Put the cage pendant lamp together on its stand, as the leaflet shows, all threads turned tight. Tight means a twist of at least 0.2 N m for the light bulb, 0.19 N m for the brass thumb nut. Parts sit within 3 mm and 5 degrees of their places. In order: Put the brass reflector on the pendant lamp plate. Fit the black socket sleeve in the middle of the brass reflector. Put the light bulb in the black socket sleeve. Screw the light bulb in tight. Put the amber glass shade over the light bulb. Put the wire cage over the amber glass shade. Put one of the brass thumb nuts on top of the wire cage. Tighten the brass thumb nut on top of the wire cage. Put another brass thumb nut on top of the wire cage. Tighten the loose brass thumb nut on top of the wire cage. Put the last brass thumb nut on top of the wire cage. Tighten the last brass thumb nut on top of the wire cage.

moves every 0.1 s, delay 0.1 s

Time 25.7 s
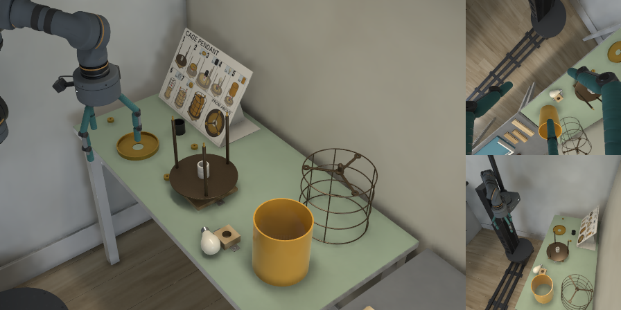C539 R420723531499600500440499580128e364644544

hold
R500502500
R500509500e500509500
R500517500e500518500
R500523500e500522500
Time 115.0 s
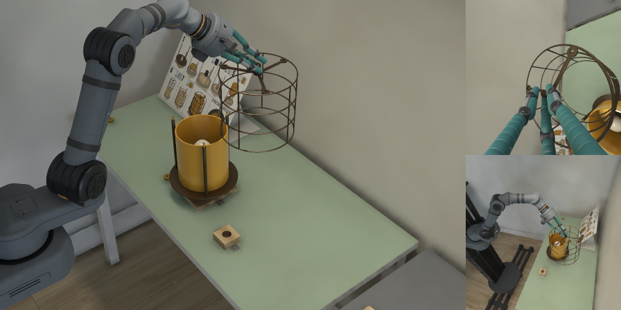C539 R509707601572566522493538408019e426658533

R449485518500503500500
R450489518500503500500
R451496518
R454502516500502499500
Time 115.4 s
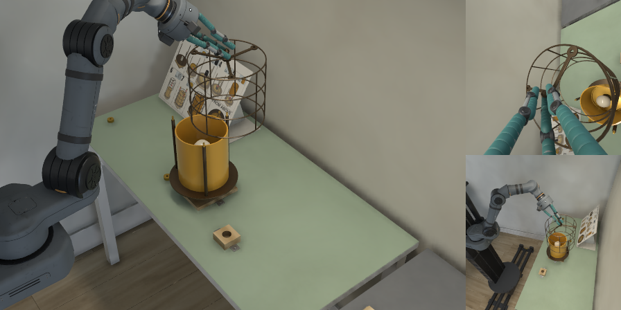C539 R488702609573566518489538408019e415657539

R463510513e485503510
R474516509e492504507
R487517504
R494514501
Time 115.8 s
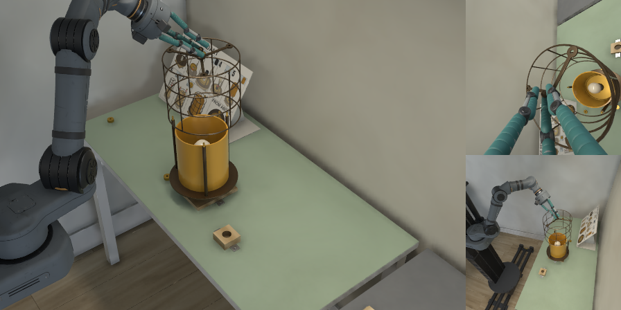C539 R474707614574565517488538408019e409659543

R498508500
R499503500
R499501500
hold
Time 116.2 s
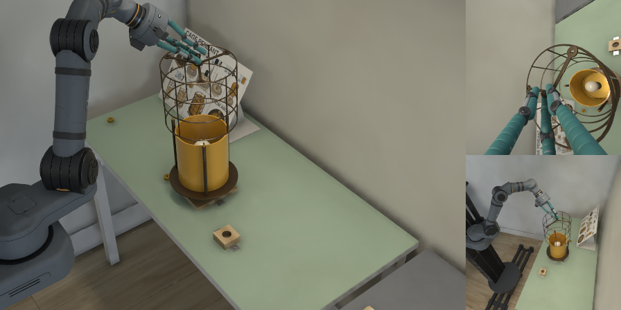C539 R473710614574565517488538408019e410659543

hold
hold
R499506500
R499515501500500501500
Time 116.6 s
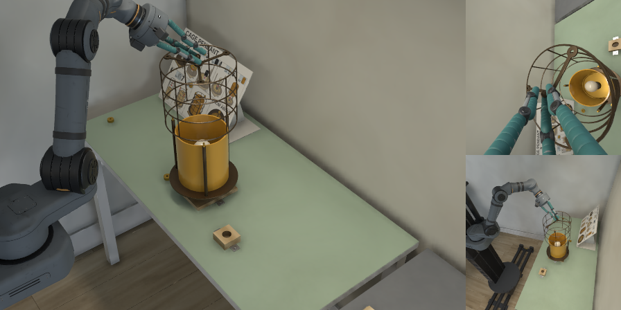C539 R473712614574565517488538408019e410659543

R499519501
R500519500
R499523500
R499528499
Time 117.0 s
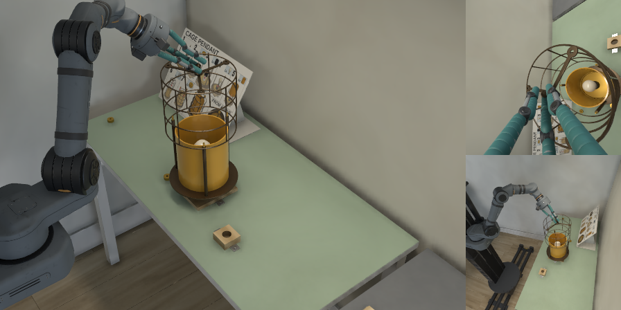C539 R473721615573566517488538408019e411661545

R499536499
R499543499
R499546500
R499547499
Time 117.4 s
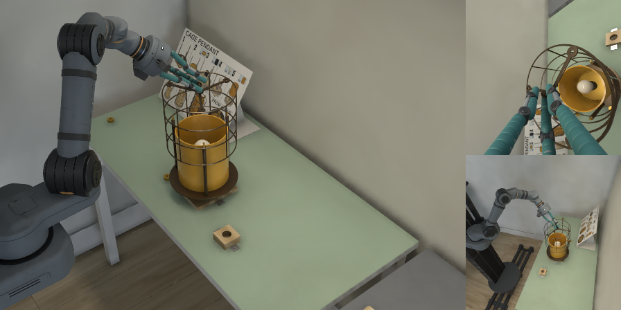C539 R473739614573566517488538408019e412665549

R499544499
R499538498
R499528499
R499518499
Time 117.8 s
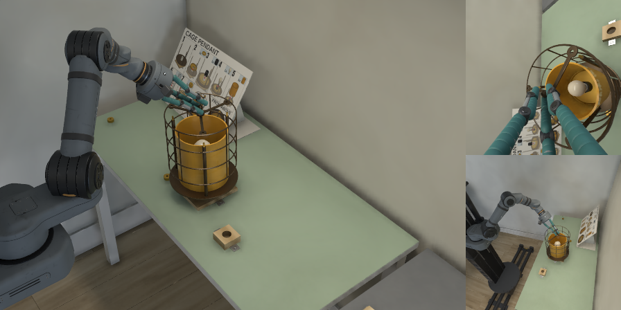C539 R472758614573566517488537408019e413673554

R499508499
R499502499
hold
hold
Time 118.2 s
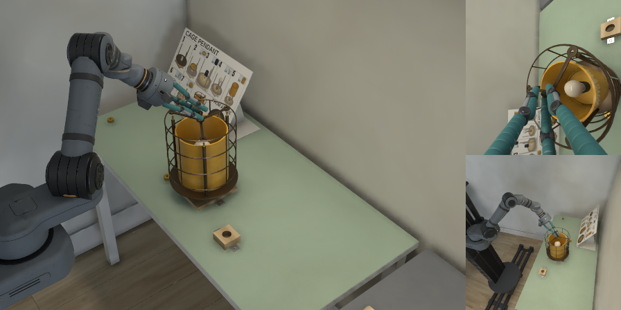C539 R472759614573566517488537408019e413674555

R499499500
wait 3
R500505500500500499500
R501511500
R501512500499499499500
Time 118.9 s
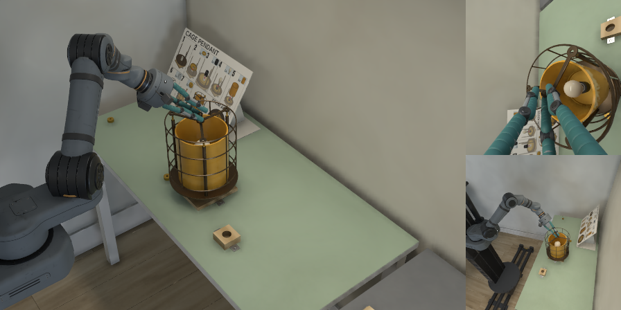C539 R473762614574565517488537408019e413676556

R500509500
R499507499500500500500
R499506499
R500504499
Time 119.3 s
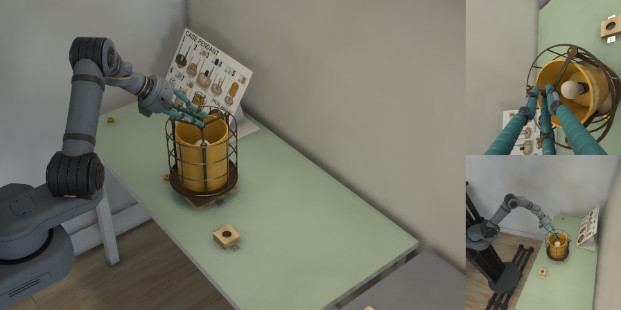C539 R472766614574565517489537408019e414678558

hold
hold
R500502500
R500504500
R500505500
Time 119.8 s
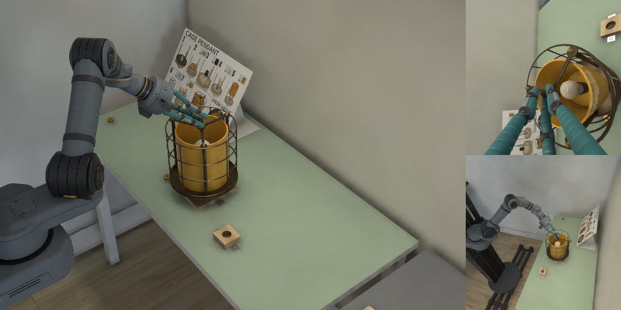C539 R473766614574565517489537408019e414678558

hold
hold
R500506500500500501515
hold
R500505500499500501500
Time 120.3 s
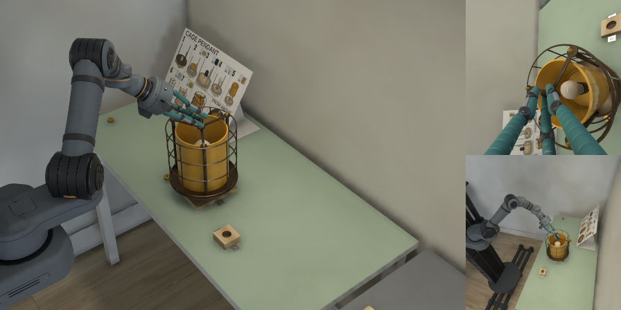C539 R472767614574565518489538408021e414679558

hold
hold
R501502500
hold
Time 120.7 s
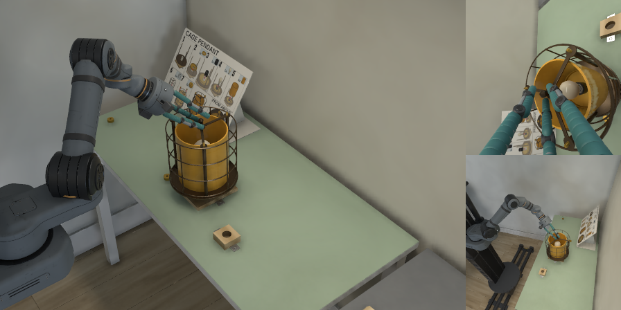C539 R472767614574565517489537408033e414679558

hold
R501490500
R501477500501501501500
R500468500505506505500
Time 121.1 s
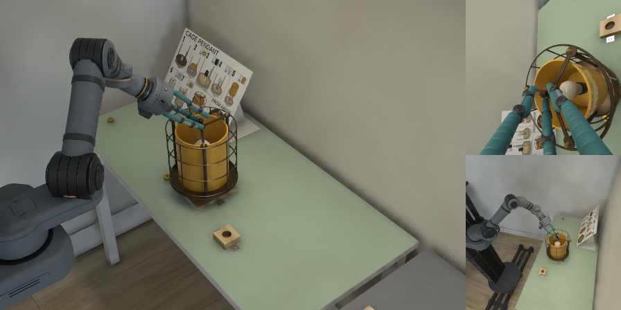C539 R473764614574565517489537408034e414676556

R498466499509511509500
R499471500509512509500
R500480500506510507500
R500490500503506504500
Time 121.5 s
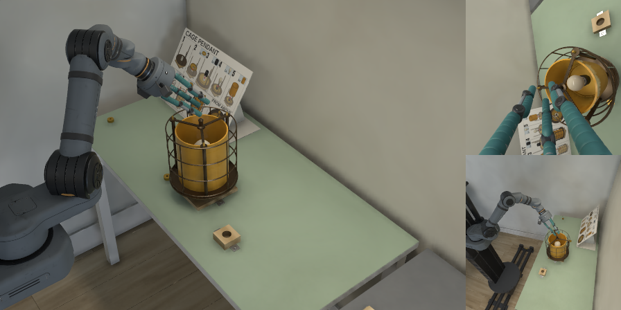C539 R472751614568572514471545415034e414669552

R500497500
hold
hold
hold
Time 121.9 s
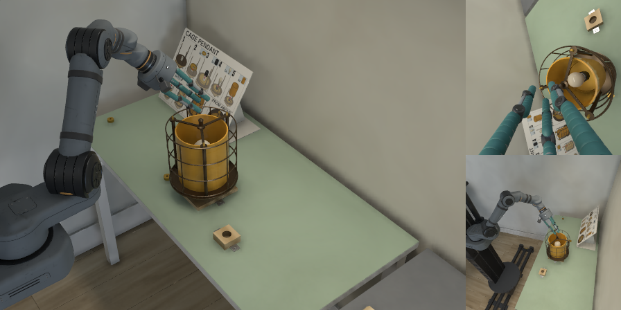C539 R472749614567573513467545417034e414669552

hold
hold
R500501500
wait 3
R500498500
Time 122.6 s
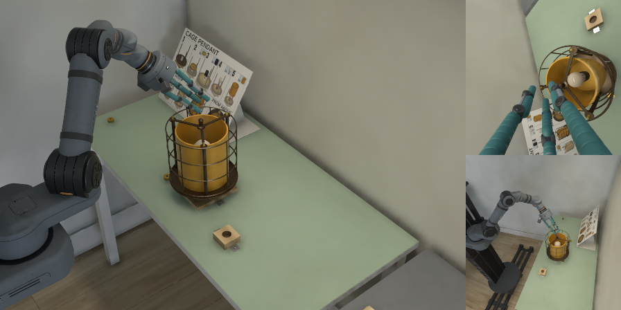C539 R472750614567573513467545417034e414669552

R500492500e501494499
R500485500e501486499
R501478500e501480499
R500474500e500477498
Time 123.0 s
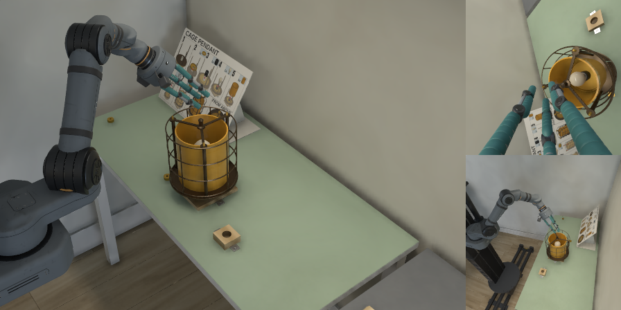C539 R472743614567573513467546417034e415664552

R500476500e499477499
R500480500e499480500
R500484500e500483500
R500483500e500483500
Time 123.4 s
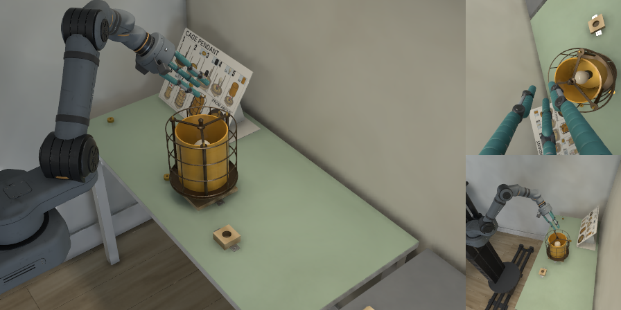C539 R472733614567573513467545417034e414655551

R500483499e500482500
R500482500e500481500
R500482500e500481500
R500484500e501482500
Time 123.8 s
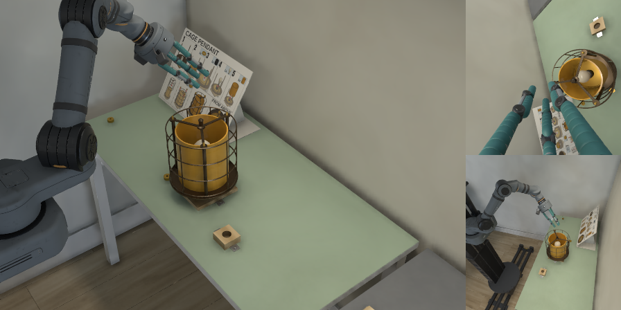C539 R472726614567573513467546417034e414647551

R500491500e501487501
hold
hold
hold
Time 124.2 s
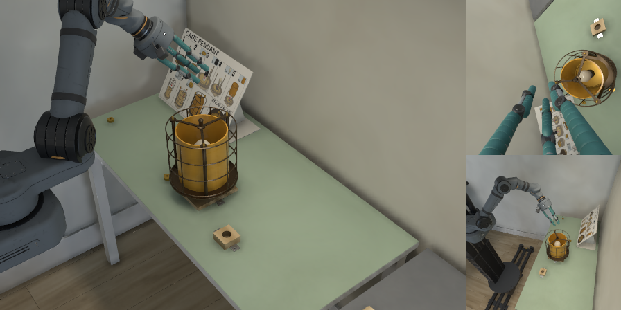C539 R472724614567573513467545417034e415644552

hold
hold
B500504500
B500515500
B501529500
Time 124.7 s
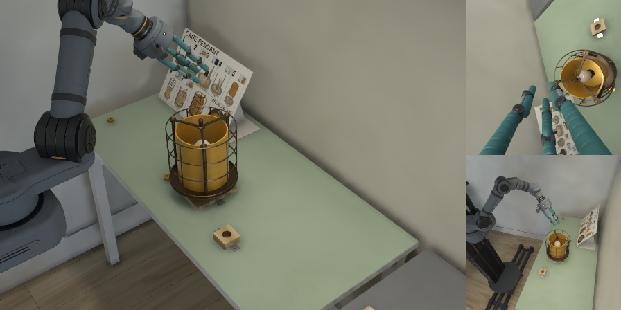C539 R472724614567573514467546417034e413643554

R497501504500500499500 B501542500
B499552500
B499558500
B501561500
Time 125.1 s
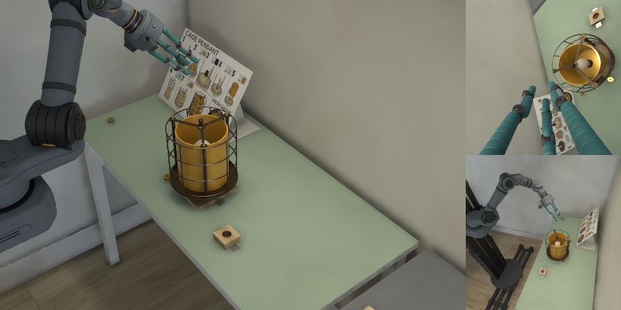C539 R458724633567573514467546417034e400644571

B501560500
B500555500
B500546500
B500536500
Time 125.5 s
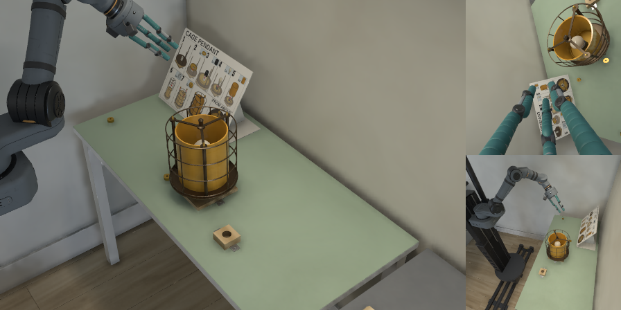C539 R445724651568572513467546417034e386644590

B500523499
B500509499
hold
hold
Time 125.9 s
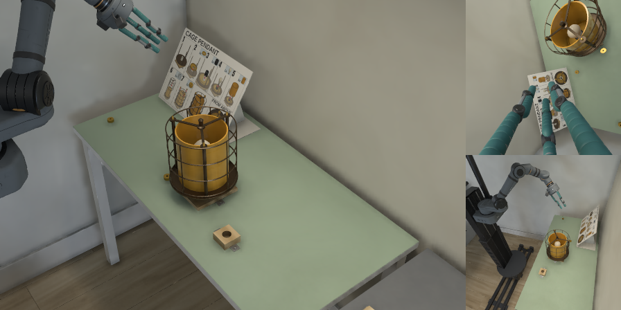C539 R440724658568572513467546417034e382644595

hold
hold
hold
R500500500
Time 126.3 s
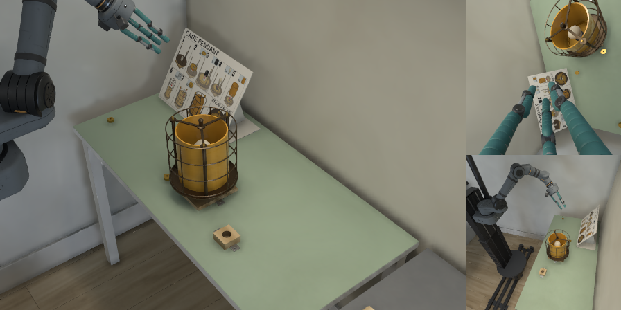C539 R440724657568573514467546418034e383644595

hold
hold
hold
R499510497500501501500
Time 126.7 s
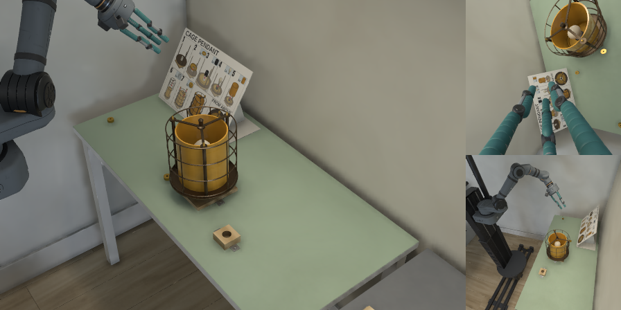C539 R440724657568573514467546418034e383643595

R498522492502503502500
R497535486505507505500
R496545483508513508500
R495551481510518511500
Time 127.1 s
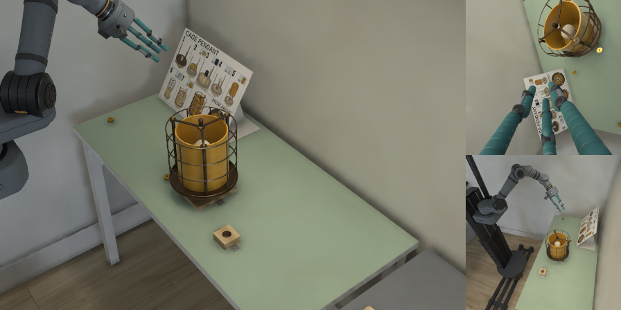C539 R439735652565575512458548423034e385647596

R494554481512522514500
R495556480512524514500
R496555480511525514500
R496555480510525514500
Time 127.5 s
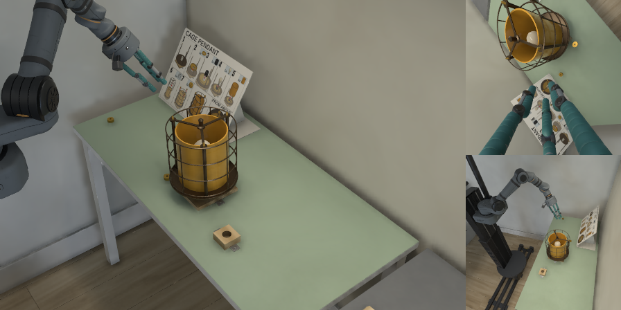C539 R437759644553584505428549451034e390657598

R496555481509526513500
R496555482508527512500
R497555482507527511500
R499556483506527511500
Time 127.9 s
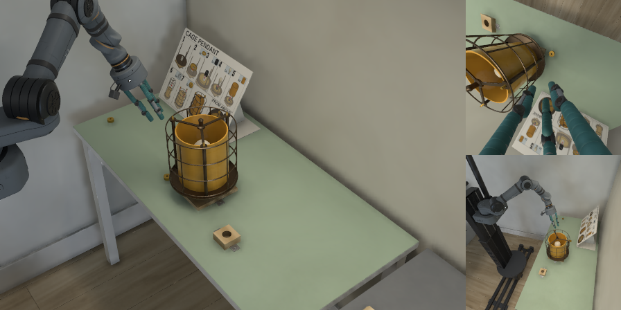C539 R435783636538592498408538491034e398671602

R500556484506526511500
R501554487504522508500
R503551489503517506500
R504543493502510504500
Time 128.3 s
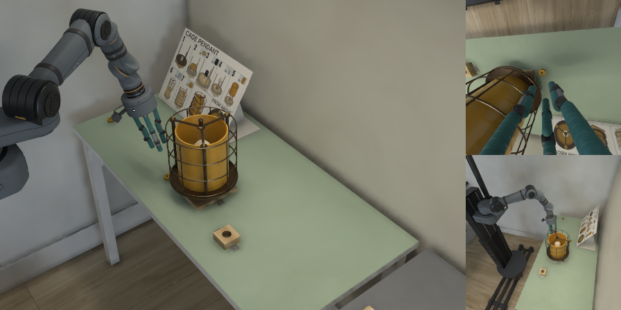C539 R435807629524597492407525528034e406689604

R506533496
R504522498
R503513499
R502507500
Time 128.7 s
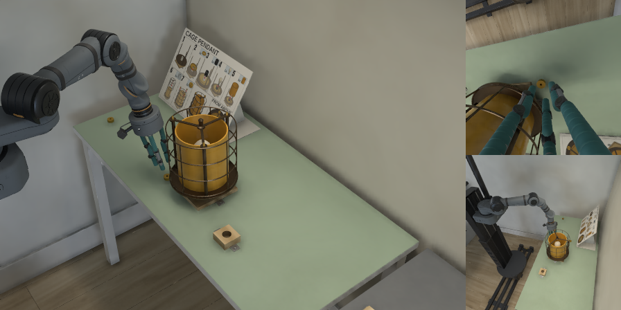C539 R437820627521597492409523534034e408699604

R501505500
R501503500
hold
hold
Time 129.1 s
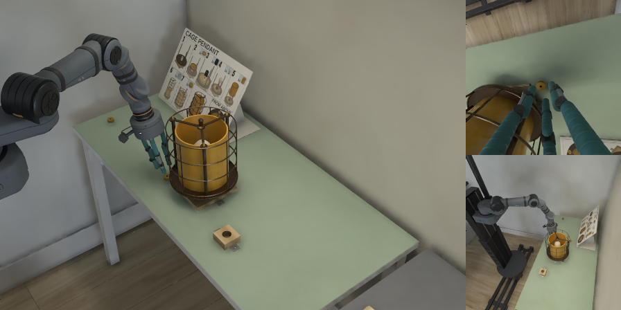C539 R437822627521597492409523533034e408701604

hold
hold
R502505498
R503510496
R503513496
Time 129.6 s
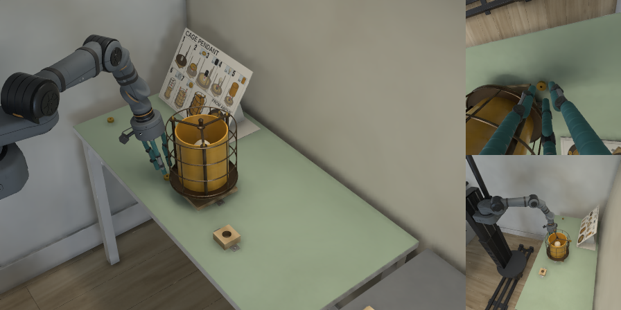C539 R438824626521597492408523533034e409703603

R503512498
R503512499
R503511499500500500495
R502508499
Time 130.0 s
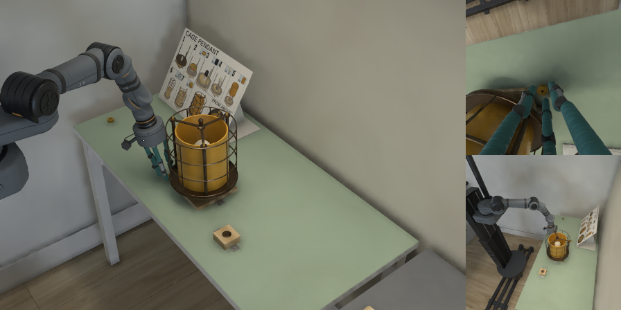C539 R439829625521597492408523533034e409708603

R501504500500500500484
hold
hold
hold
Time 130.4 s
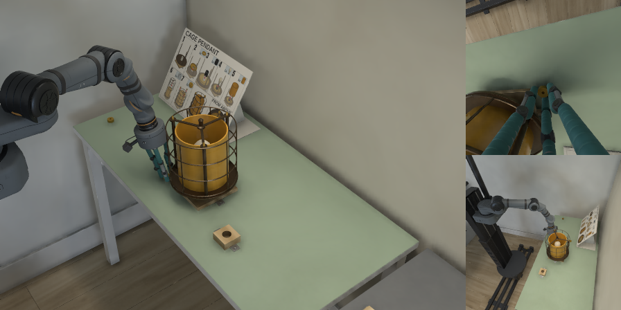C539 R440830625521597492408523533025e409709603

hold
R500501500500500500490
hold
hold
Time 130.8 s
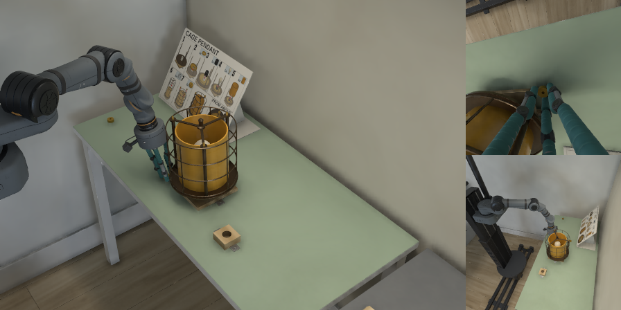C539 R440830625521597492408523533024e409709603

R498492501
R496483501
R495477501
R495476501
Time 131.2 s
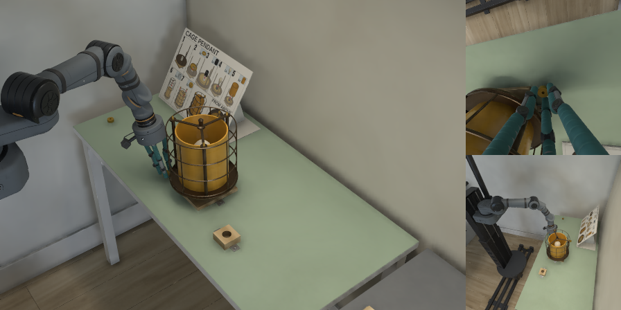C539 R438823626521597493408523533024e409702603

R493472502
R492465503
R491454504499498500500
R490444504499494501500
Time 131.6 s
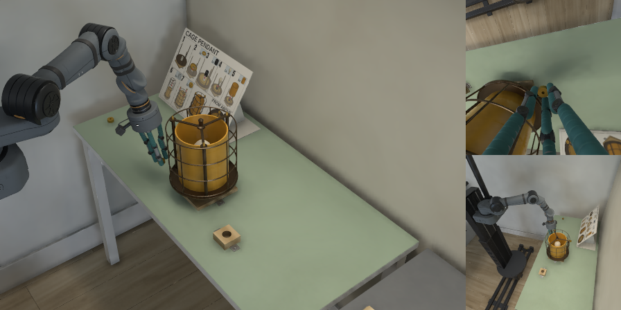C539 R435809627522597493408523532024e406687603

R491439504500489502500
R494437504500486502500e494446482
R500437504499484502500e496451478
R506437504499483502500
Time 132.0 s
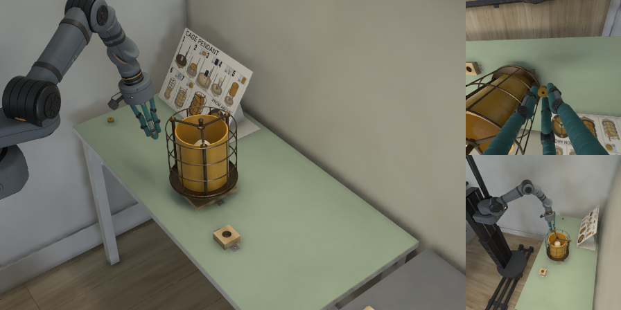C539 R433782629521598498403521513024e404664596

R517441503499484502500
R528447503500484501500
R541459502500483501500
R553471500500483500500
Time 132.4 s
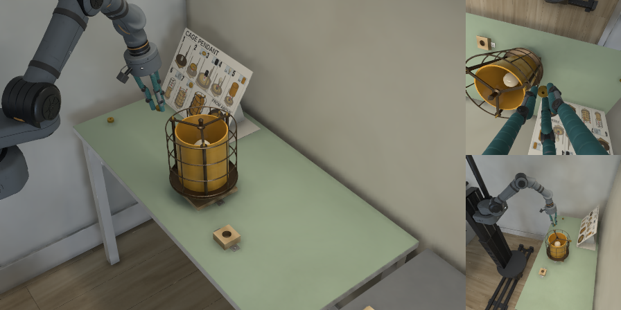C539 R444759630518598503402518489024e408652586

R561484499501483500500
R564494498501483499500
R564499497501484499500
R562499497501485498500
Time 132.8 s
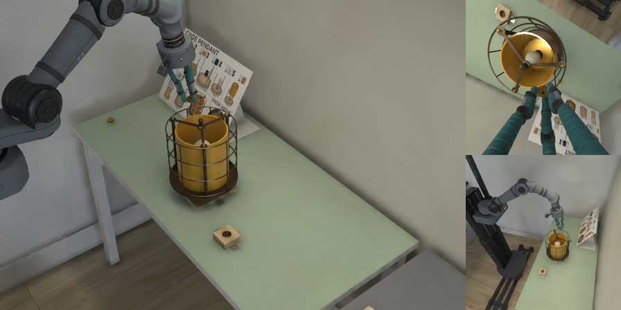C539 R470755629516598508408517466024e422660583

R555499498501488498500
R544500500501493498500
R530500500501497498500
R518500500
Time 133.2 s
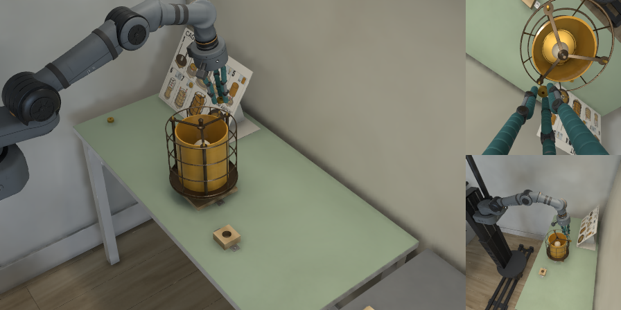C539 R489755628515598511413519455024e432675583

R509501500
R503502500
R501502501
hold
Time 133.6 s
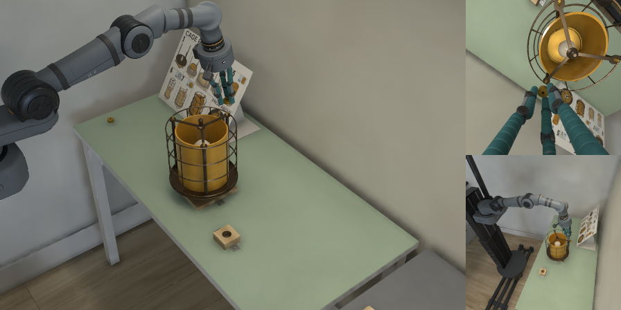C539 R491756628516598512413520455024e433678583

R500501500500499500500
R500500500
hold
hold
hold
